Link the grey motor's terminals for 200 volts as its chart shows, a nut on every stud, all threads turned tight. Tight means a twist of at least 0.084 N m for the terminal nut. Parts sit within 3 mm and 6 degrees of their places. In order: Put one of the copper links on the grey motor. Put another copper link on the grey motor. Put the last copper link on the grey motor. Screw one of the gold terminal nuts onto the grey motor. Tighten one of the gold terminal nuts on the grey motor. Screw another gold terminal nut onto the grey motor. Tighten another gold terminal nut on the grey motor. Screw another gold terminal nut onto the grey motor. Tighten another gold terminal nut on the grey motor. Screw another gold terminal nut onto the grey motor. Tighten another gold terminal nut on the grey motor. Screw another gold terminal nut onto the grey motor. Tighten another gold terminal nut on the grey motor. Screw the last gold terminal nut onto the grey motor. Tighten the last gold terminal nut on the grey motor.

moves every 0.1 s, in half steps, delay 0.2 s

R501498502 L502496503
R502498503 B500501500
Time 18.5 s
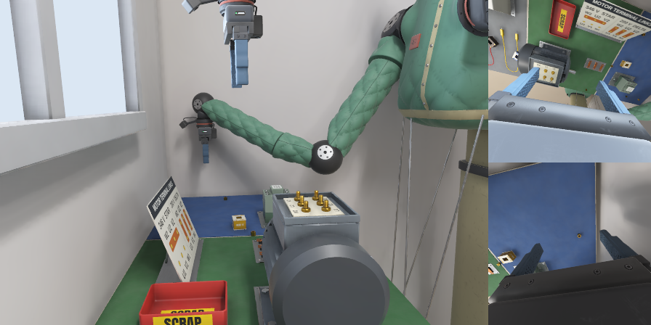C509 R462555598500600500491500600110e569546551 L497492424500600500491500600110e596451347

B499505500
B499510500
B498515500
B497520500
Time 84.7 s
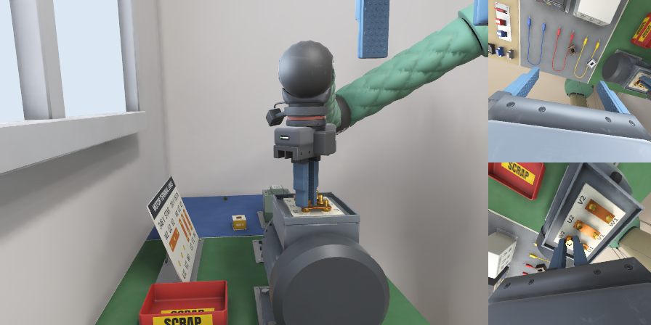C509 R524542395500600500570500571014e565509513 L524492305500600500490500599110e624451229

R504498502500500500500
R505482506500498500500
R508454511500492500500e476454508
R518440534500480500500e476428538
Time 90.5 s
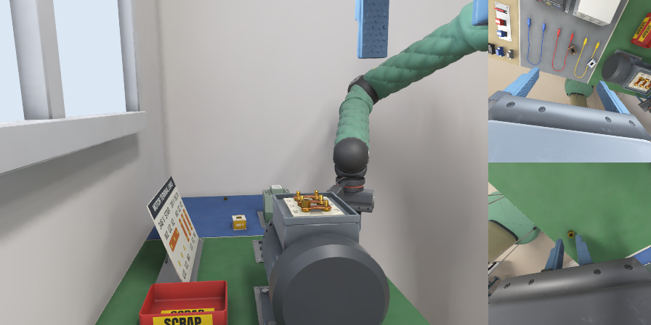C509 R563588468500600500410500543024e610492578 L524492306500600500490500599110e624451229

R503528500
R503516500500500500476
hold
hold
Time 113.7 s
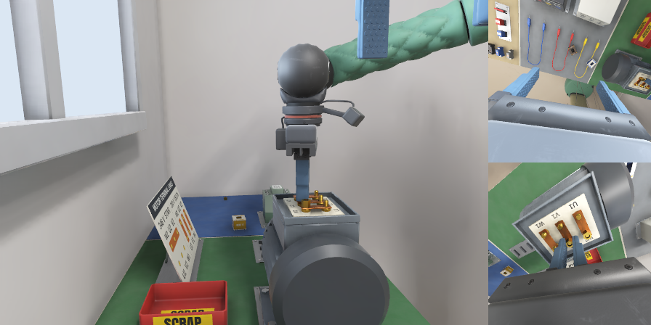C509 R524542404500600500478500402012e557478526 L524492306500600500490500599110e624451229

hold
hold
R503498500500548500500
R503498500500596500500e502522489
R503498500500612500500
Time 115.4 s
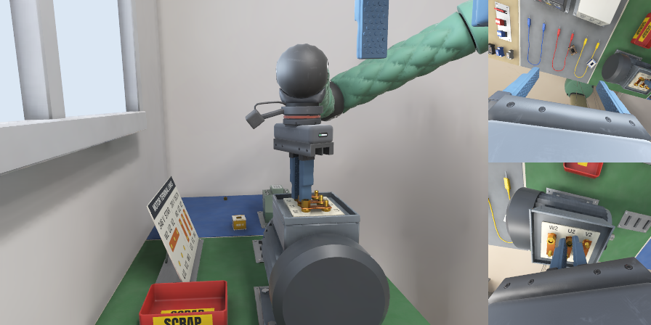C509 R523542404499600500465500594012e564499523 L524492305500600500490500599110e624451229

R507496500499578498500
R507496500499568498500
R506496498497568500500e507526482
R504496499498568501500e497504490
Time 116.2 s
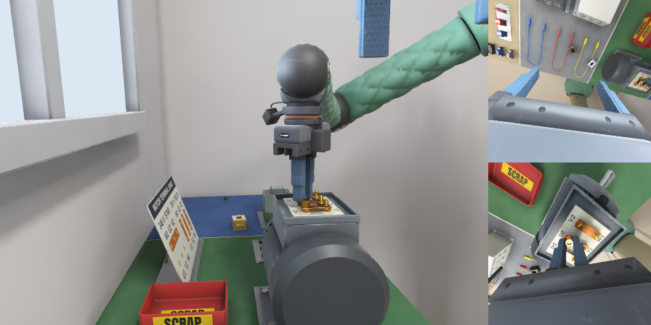C509 R524542404500600500568500573014e568507520 L524492305500600500490500599110e624451229

hold
R501496502500500500510
R501496502500500500506
hold
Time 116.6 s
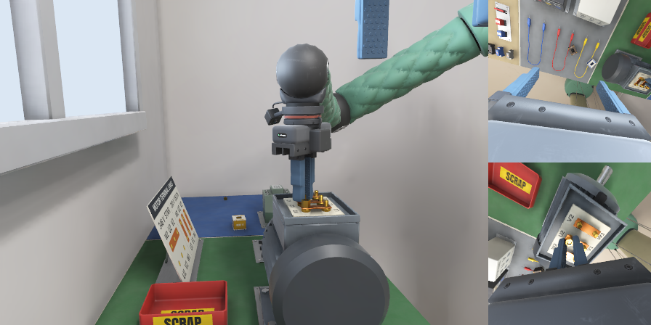C509 R524542404500600500570500571014e568508520 L524492305500600500490500599110e624451229

R502498503
R502494503
R499466506e486482495
R495436514498498501500e473448507
R478426541500492500500e472422530
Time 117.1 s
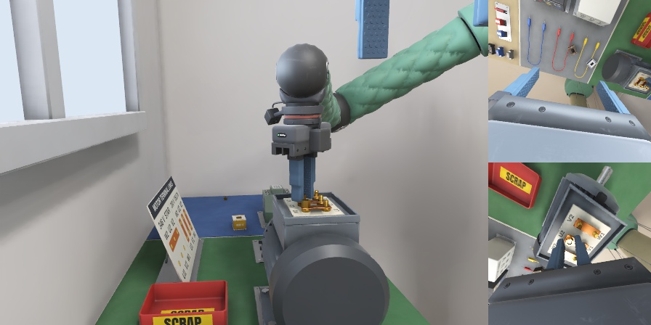C509 R524542404500600500570500571020e568507520 L524492305500600500490500599110e624451229

R461436568500486500504e488430544
R450454581500482500500
R448472585500482500500
R450486584500484500500
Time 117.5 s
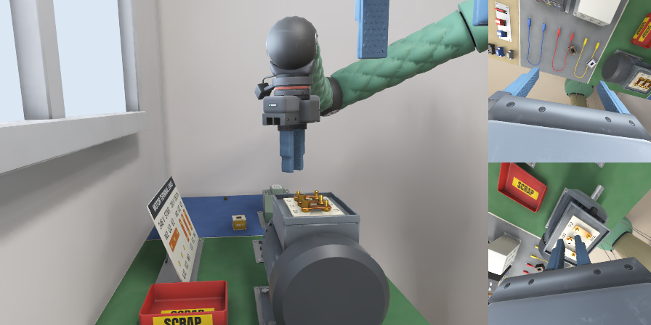C509 R519529411500600500566500575020e564494528 L524492305500600500490500599110e624451229

R450492584500486500500
R450498581500486500500
R450498581500484500500e512478533
R448500585500484500500
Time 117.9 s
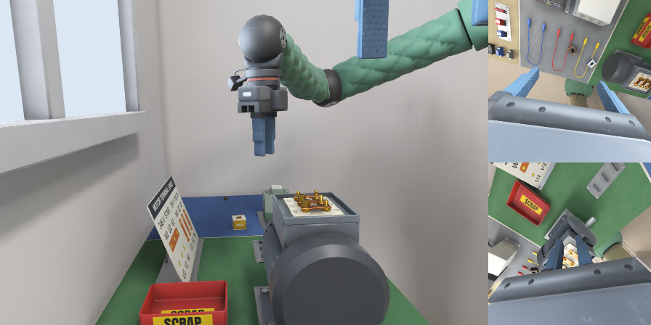C509 R507525429500600500557500583024e568488539 L524492306500600500490500599110e624451229

R452502583500484500500
R450506584501484502500
R448506585500484503500
R445510590498484501500
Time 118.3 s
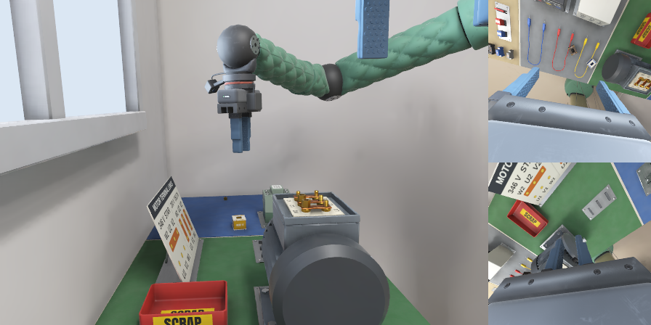C509 R496526447501600500546500589024e572484548 L524492305500600500490500599110e625451229

R441514598500482500500e504486512
R435520605501480502500
R436522602501480502500
R435532605500480500500
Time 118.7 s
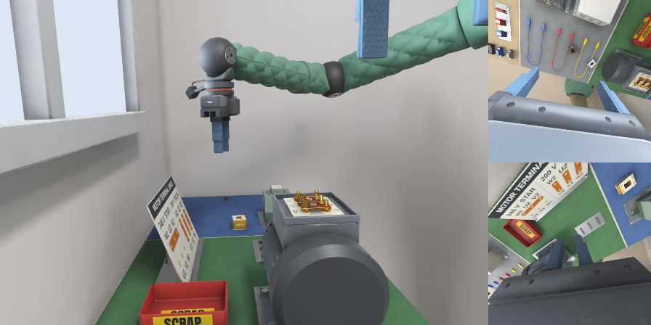C509 R483529466500600500534500594024e576481554 L524492305500600500490500599110e625451229

R437538603500480500500
R437548601501478502500e487504482
R439556597501478502500e481506474
R445564587501480502500e478514467
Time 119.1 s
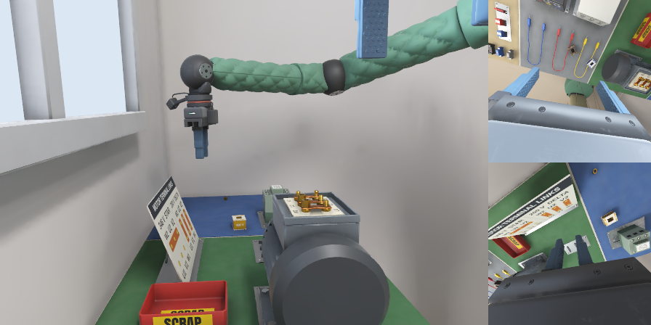C509 R469536489501600499520500598024e577480556 L524492306500600500490500599110e625451229

R450578581501480502500e474524457
R458586568501480502500e471530450
R462598560501482502500e469536441
R472600543501486502500e466540433
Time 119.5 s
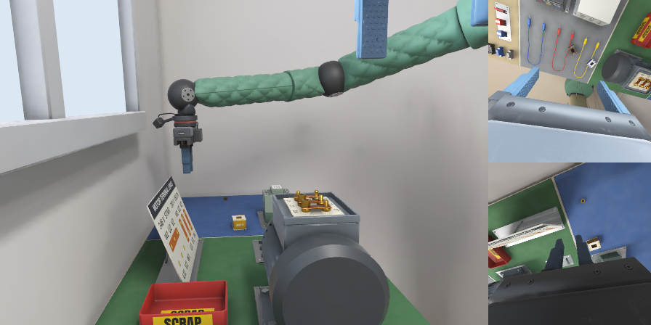C509 R457550508501600500504500600024e576481553 L524492306500600500490500599110e625451229

R480600534501490502500e469542431
R487590522501494502500e471538430
R494572512501496502500
R498552504
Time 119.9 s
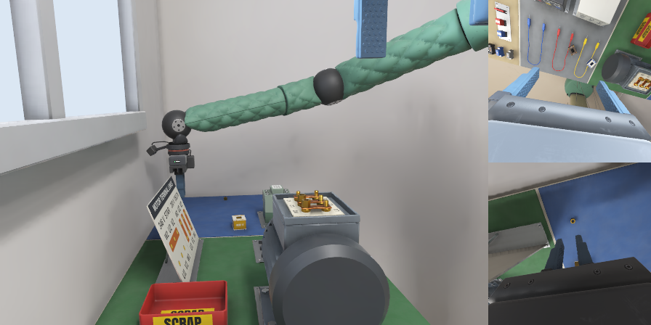C509 R449572519501600500493500600024e572488544 L524492306500600500490500599110e625451229

R501538502
R502516499
hold
hold
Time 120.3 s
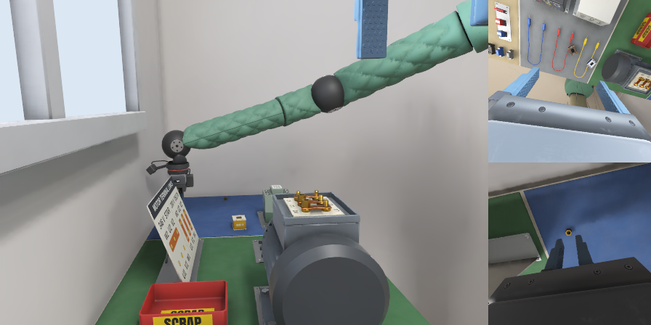C509 R448585522500600500491500600024e570494538 L524492306500600500490500599110e625451229

hold
R503500498500466500500
R503506498498436501500
R503524498498448501500
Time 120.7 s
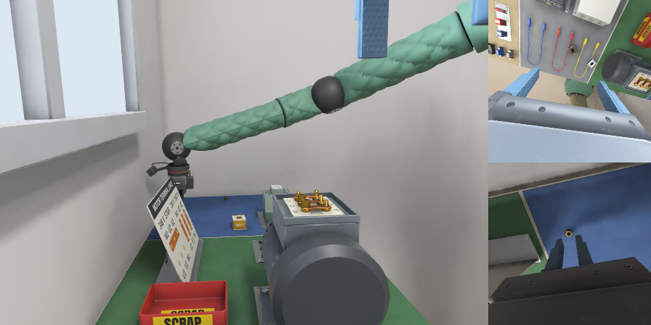C509 R448586521500600500488500599024e570494538 L524492306500600500490500599110e625451229

R503542500500474500500
R502544499500492500500
R503530500500498500476
R503512500
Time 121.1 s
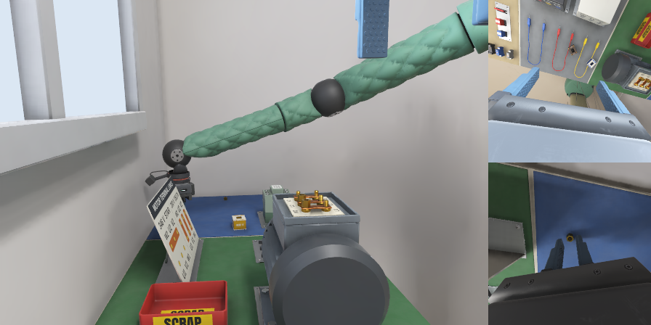C509 R448593521500600500457500590024e569496535 L524492306500600500490500599110e625451229

hold
R504496499
hold
hold
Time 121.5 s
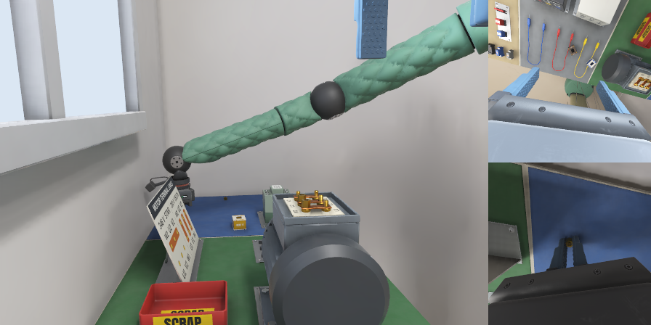C509 R448596521500600500457501590012e568498532 L524492306500600500490500599110e625451229

hold
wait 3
R503494500
hold
hold
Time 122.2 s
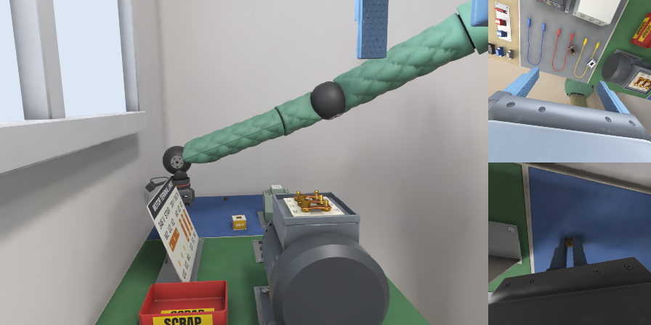C509 R448596521500600500457500590012e568498532 L524492306500600500490500599110e625451229

hold
R504462499500496500500e485484489
R505426496500486500500
R508398494501460502500
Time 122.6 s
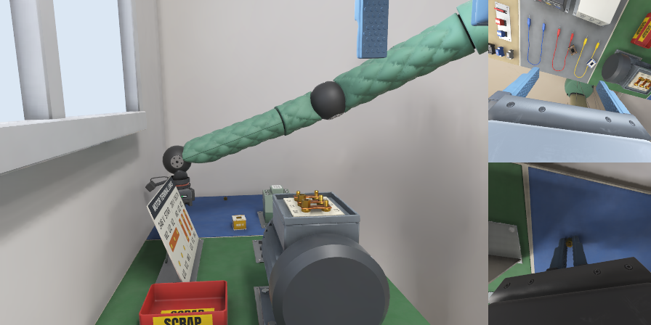C509 R448596521500600500457501590012e568498532 L524492306500600500490500599110e625451229

R517392483500434500500
R523392473500426500500
R527406465499430498500e497464517
R531414458499432498500e496464515
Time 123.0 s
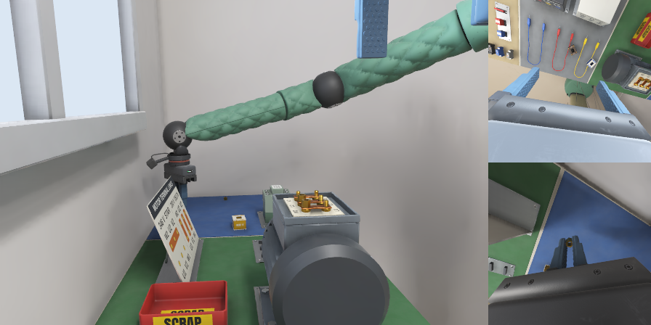C509 R450575518499600500428499570012e572490543 L524492306500600500490500599110e625451229

R535420450499432498500
R542430442500432500500
R545434437500432500500
R549444434499434498500
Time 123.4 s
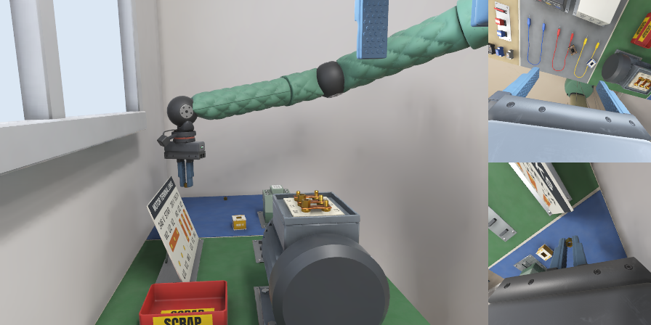C509 R457557508500600500403500525012e575481552 L524492306500600500490500599110e625451229

R551446431499432498500
R553452427500432500500e492486496
R556460424500432500500e490488493
R560464416499426498500e486490488
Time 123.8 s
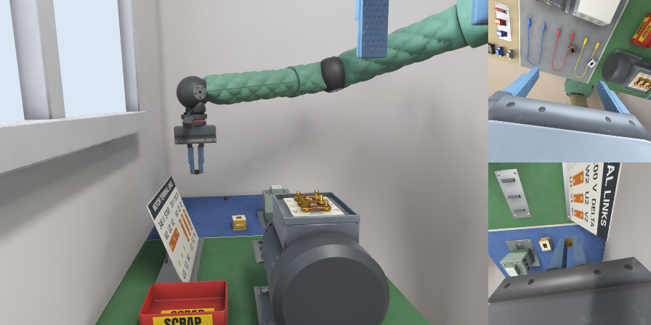C509 R467546494500600500403500475012e577477557 L524492306500600500490500599110e625451229

R564462408499420498500e483492483
R571464401500414500500e479494478
R574470398500412500500e475496473
R575474396499412498500
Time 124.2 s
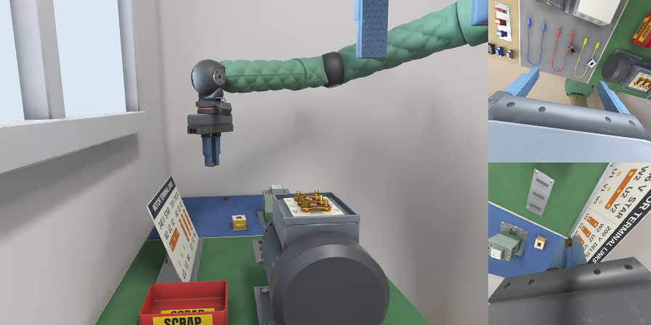C509 R480538475500600500433500426012e577473558 L524492306500600500490500599110e625451229

R576478394499410498500
R578484393500410500500
R575486393500412500500
R576490394500418500500e460502445
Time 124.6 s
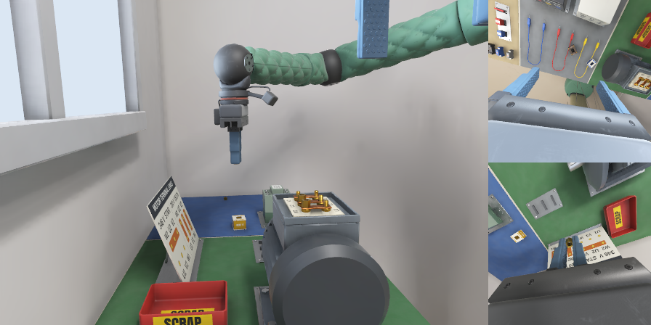C509 R496533452500600500494500400012e573472554 L524492306500600500490500599110e625451229

R576494397499424498500
R571502403499436498500
R563512414500450500500
R554516428500466500500
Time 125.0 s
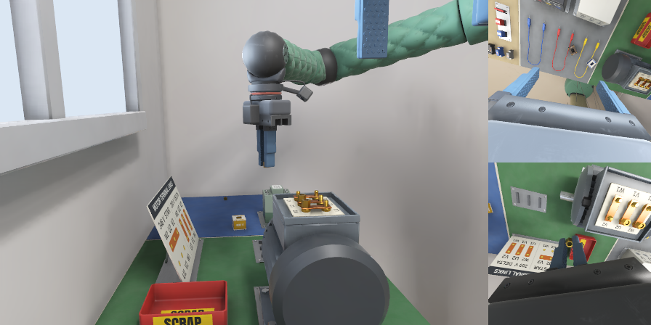C509 R512532429500600500551500414012e566472545 L524492305500600500490500599110e624451229

R541516448499480498500
R528516467499490498500
R517516480
R510508490
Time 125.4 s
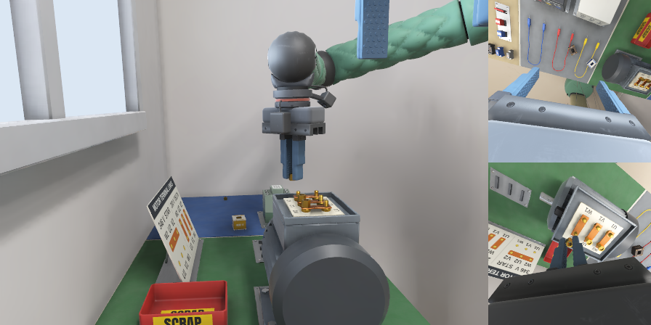C509 R522536414500600500570500428012e561475535 L524492305500600500490500599110e624451229

hold
hold
hold
hold
hold
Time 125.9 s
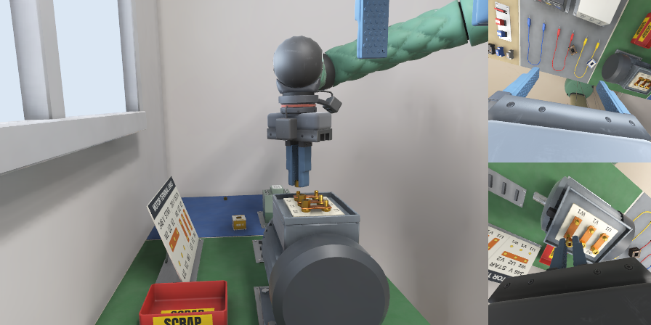C509 R523538412500600500570500428012e560477533 L524492305500600500490500599110e624451229

R502498506
hold
R501498504
hold
hold
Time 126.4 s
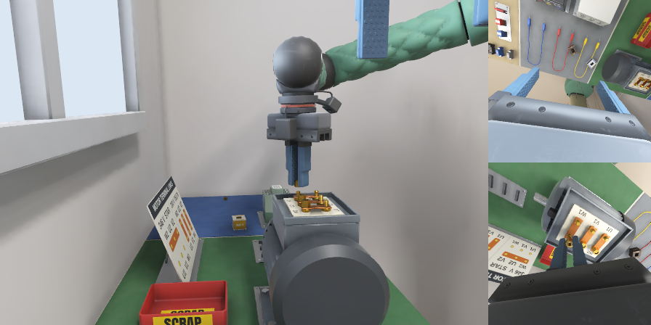C509 R523538412500600500570500428012e560477533 L524492305500600500490500599110e624451229

R504502502
R504508502
R502512503
R501512502
hold
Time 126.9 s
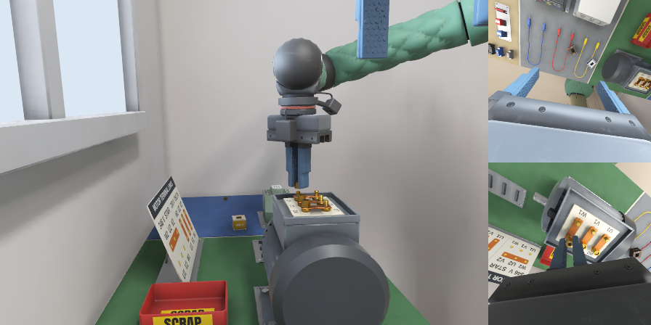C509 R523539412500600500570500428012e560478533 L524492305500600500490500599110e624451229

hold
R502498503
hold
hold
R503502500
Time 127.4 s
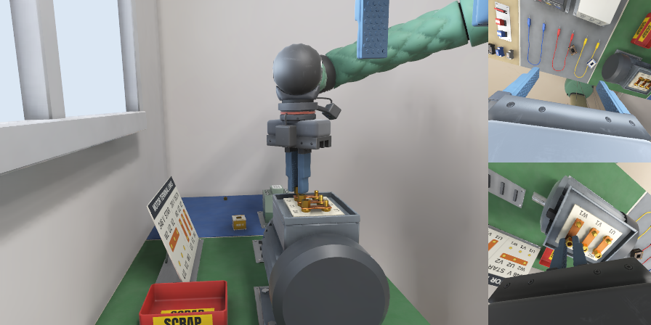C509 R523541412500600500570500428012e561479533 L524492305500600500490500599110e624451229

R503506500498508501500
R503504500498546501500
R503500500500586500500e502522489
R503500500500606500500
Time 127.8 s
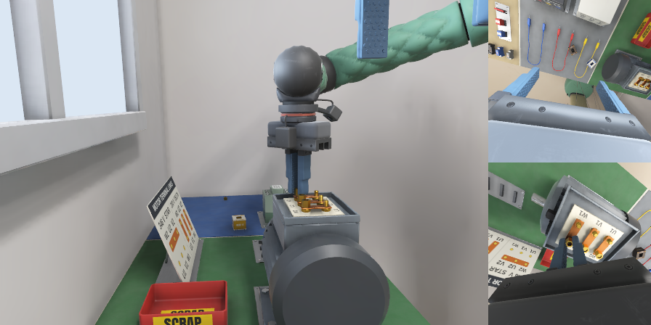C509 R523542412500600500565500424012e561479533 L524492305500600500490500599110e624451229

R503500500500612500500
R503500500500610500500
R503500500498614501500
R503500500498612501500e506532488
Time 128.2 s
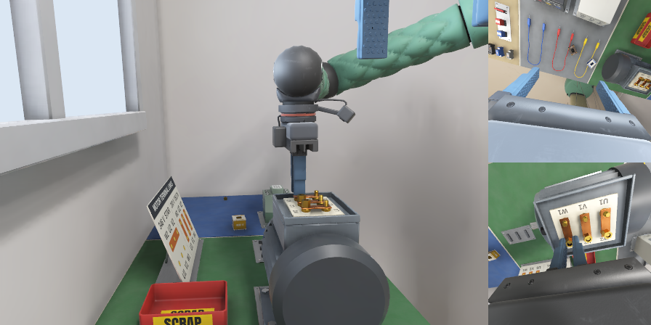C509 R523542412500600500493500400012e562484533 L524492305500600500490500599110e624451229

R503500500500612500500
R503500500499610498500
R503500500497614500500
R503500500498614501500
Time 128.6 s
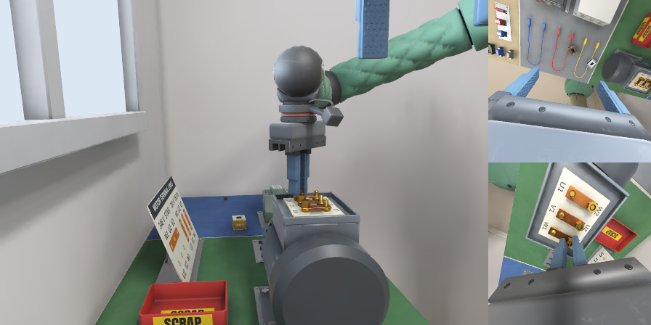C509 R523542412500600501422500438012e564490532 L524492305500600500490500599110e624451229

R503500500500614500500
R503500500499614498500e511538485
R503500500497614500500
R503500500498616501500
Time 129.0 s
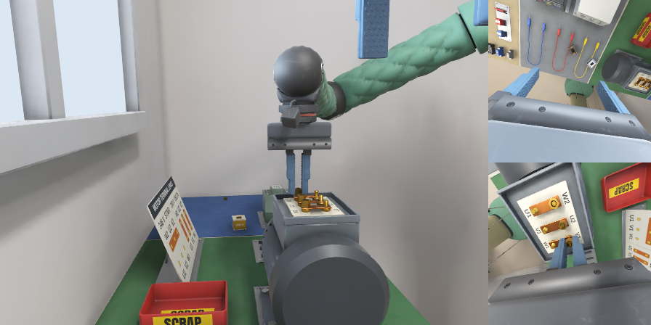C509 R523542412500600501401500517012e568499530 L524492305500600500490500599110e624451229

R503500500498618501500
R503500500497616500500
R503500500497618500500
R503500500497620500500
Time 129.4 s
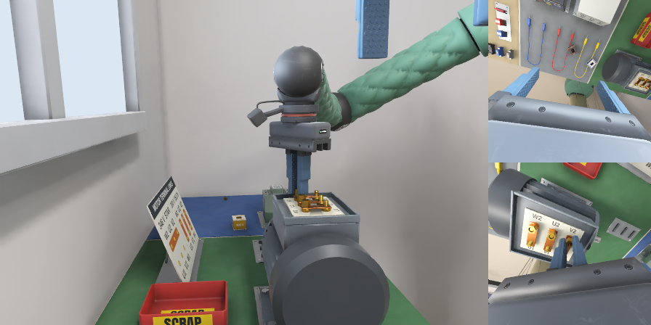C509 R523542412500600501448499585012e571507528 L524492305500600500490500599110e624451229

R503500500498620501500e519548469
R503500500498620501500
R503498500497620500500
R503498500497618500500
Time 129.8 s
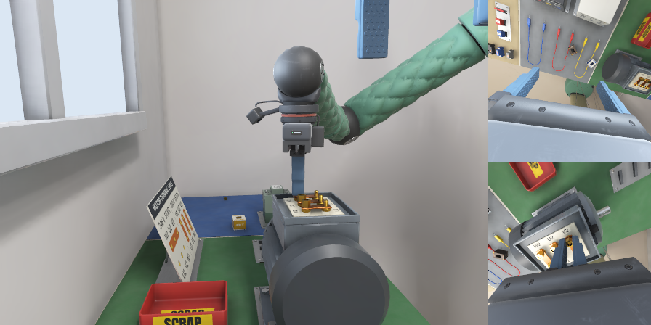C509 R523542412499600501532500595012e576517523 L524492305500600500490500599110e624451229

R503498500497618500500e528556454
R503498500498596501510
R503498500498552501508
hold
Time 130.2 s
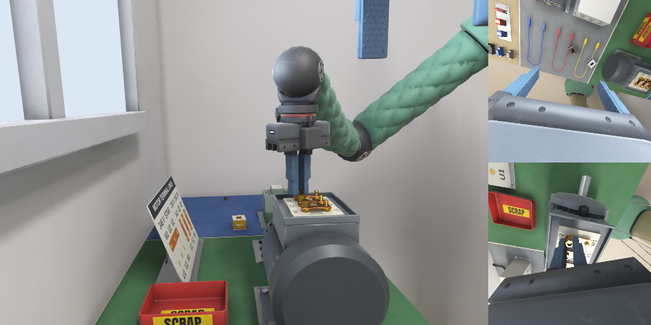C509 R523542412500600500593500538012e582529516 L524492305500600500490500599110e624451229

hold
R502498503500478500500
R502498503500432500500
R501498502500398500500
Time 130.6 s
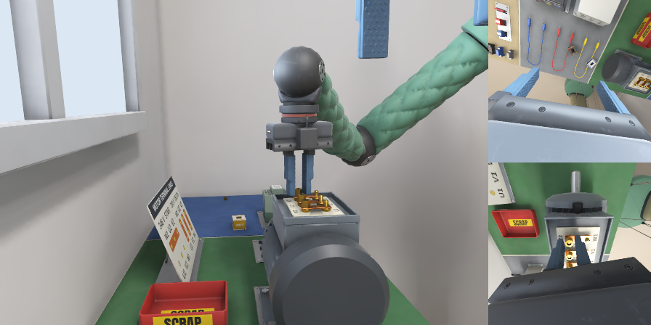C509 R523542412500600500596500527020e584533513 L524492305500600500490500599110e624451229

R501496502500386500500e462440530
R502496503500384500500
R502496503499382498500
R501498502499384498500
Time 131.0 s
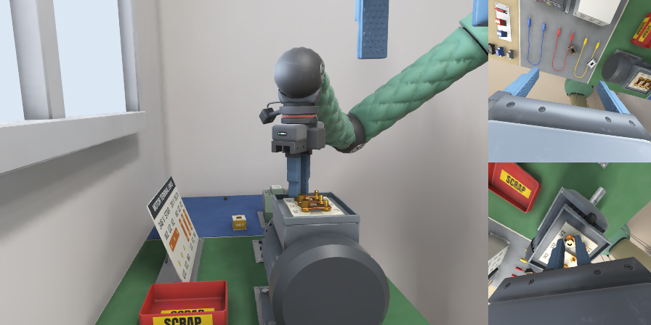C509 R523542412499600500552500585020e579523520 L524492305500600500490500599110e624451229

R501496502500382500500
R502496503500382500500
R502496503500386500500e474452512
R502496503500382500500
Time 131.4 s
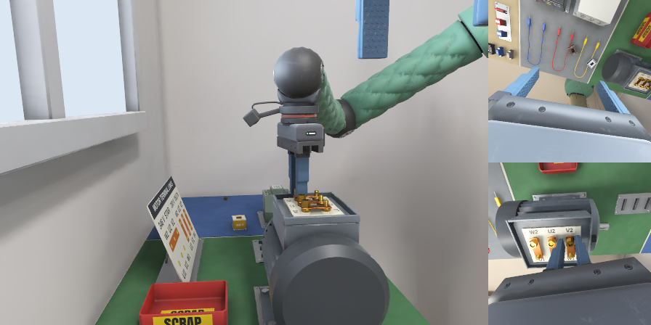C509 R523542412500600500469500595020e574512526 L524492305500600500490500599110e624451229

R501496502500382500500
R503498500500384500500
R502498503500384500500
R502496503500388500500
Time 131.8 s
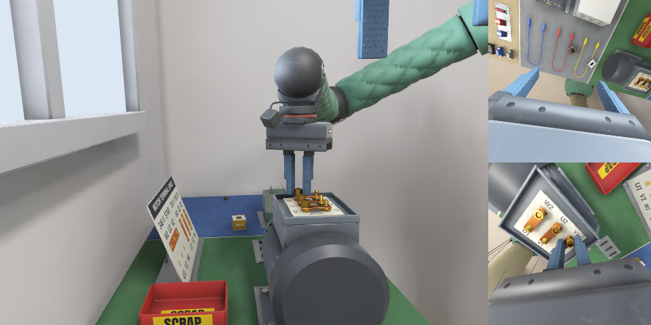C509 R523542412500600500407500537020e569502529 L524492305500600500490500599110e624451229

R501496502500390500500
R501498502500388500500
R501498502500392500500
R502496503500392500500e483466497
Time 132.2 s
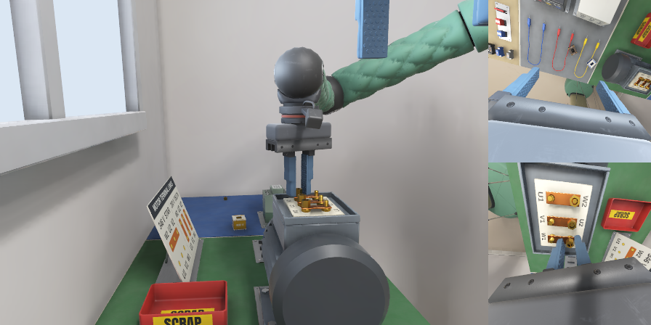C509 R523542412500600500411500455020e566495531 L524492305500600500490500599110e624451229

R502496503500388500500
R502496503500388500500
R504498502500388500500
R501498502500386500500
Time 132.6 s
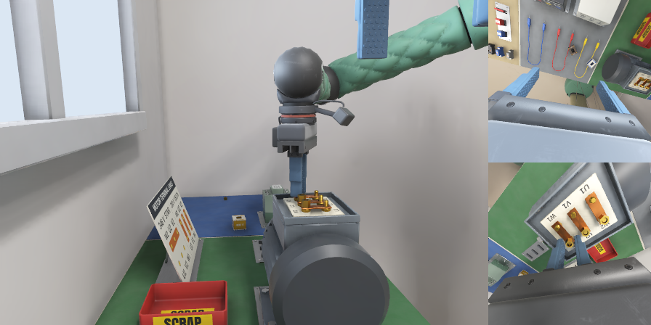C509 R523542412500600500471500404020e563487533 L524492305500600500490500599110e624451229

R501498502500388500500
R501496502500394500480
R502498503500426500500e490480493
hold
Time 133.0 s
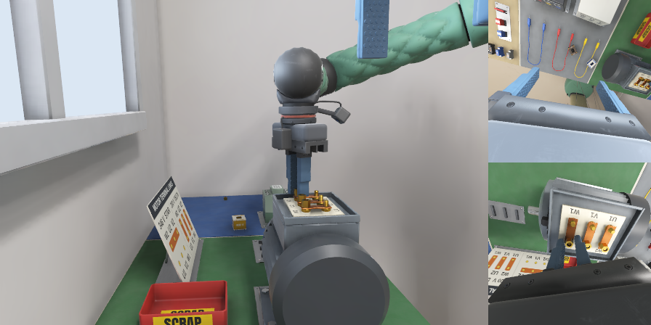C509 R523542412500600500552500415020e561481533 L524492305500600500490500599110e624451229

hold
R504496502500500500500
hold
hold
R504496502500546500500
